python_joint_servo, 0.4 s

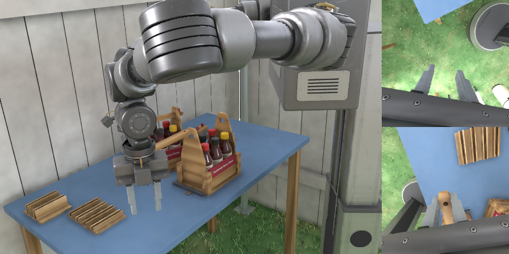R joints 92 -10 -116 66 -66 12 -65, 544 33 246, 0 0 -100, 81 -59 0, 21. L joints 105 50 -123 116 -66 -1 80, 449 360 281, -1 0 -100, -95 -30 0, 42. Torso joints 926. Base. Camera 264 1042 741, 10 -92 -37, -99 -9 -5
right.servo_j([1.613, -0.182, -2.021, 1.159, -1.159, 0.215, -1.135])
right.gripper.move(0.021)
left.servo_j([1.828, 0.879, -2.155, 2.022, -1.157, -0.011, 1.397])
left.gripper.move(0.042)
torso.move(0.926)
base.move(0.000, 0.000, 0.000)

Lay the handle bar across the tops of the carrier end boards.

right.servo_j([1.569, -0.194, -2.047, 1.124, -1.131, 0.196, -1.148])
right.gripper.move(0.000)
